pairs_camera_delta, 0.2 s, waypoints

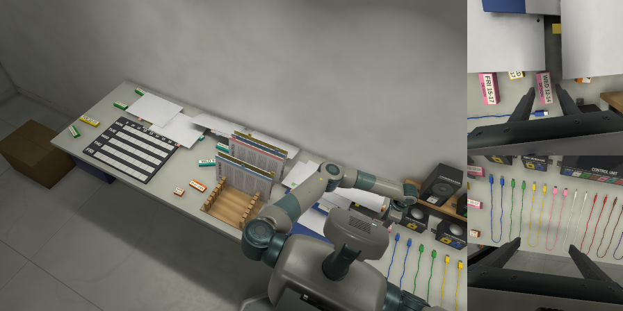R 940 476 1081, -2 63 77, 88 37 -29, 128. L 709 323 1502, -2 64 77, 44 -68 58, 54. Base. Camera 1387, 2 -63 -77

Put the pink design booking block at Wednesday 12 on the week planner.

R: position x=+0 y=+0 z=+0 rotation rx=+0.0 ry=+0.1 rz=-0.1 | L: position x=+0 y=+7 z=+8 rotation rx=+0.0 ry=+0.1 rz=-0.1 | base forward=+0 left=+0 turn_left=+0.0
